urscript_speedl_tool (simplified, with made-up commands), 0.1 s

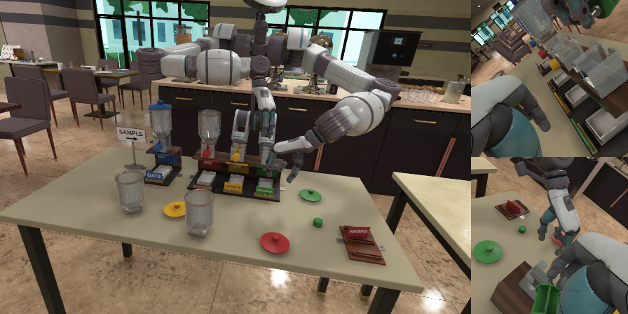R 143 321 1025, 2 100 7, 11 6 -99, 73, tips 21 10 153, 30 108 154, 6 98 153. L 184 423 813, -12 99 -1, 96 11 -26, 31, tips 21 -22 153, 22 -93 155, 8 -54 93. Base. Camera 1316, 2 41 91, 100 -6 0

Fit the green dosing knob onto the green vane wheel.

right: speedl(in_tool([0.033, 0.181, 0.010, -0.12, 0.02, 0.79]), a=5)
right: rq_move(131)
right: set_thumb([0.000, 0.000, 0.000])
right: set_index([0.000, 0.000, 0.000])
right: set_middle([0.000, 0.000, 0.000])
left: speedl(in_tool([-0.021, 0.223, 0.041, -0.06, -1.06, 0.20]), a=5)
left: rq_move(187)
left: set_thumb([0.000, 0.000, 0.000])
left: set_index([0.000, 0.000, 0.000])
left: set_middle([0.000, 0.000, 0.000])
set_base([0.000, 0.000, 0.00])
